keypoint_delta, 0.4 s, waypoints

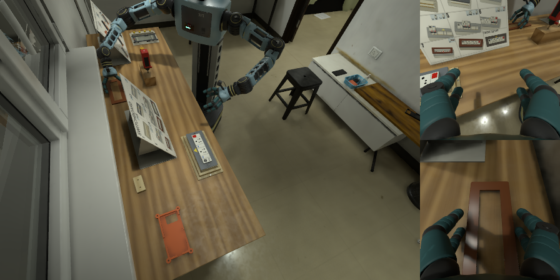R -525 908 997, 28 74 -61, -91 0 -42, 88, tips 19 -52 131, 19 53 131, -19 54 131, -19 -55 131. L 52 782 816, -84 54 -3, -4 0 100, 99, tips 19 58 131, 19 -58 131, -19 -58 131, -19 58 131. Base. Camera 933, 7 81 58, 100 -9 0

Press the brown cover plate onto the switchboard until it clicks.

R500501500430500468569500531t500534496i500449491m500447491r500553491 L500500500500500495499501504t500500500i500500500m500499500r500501500 B500500500
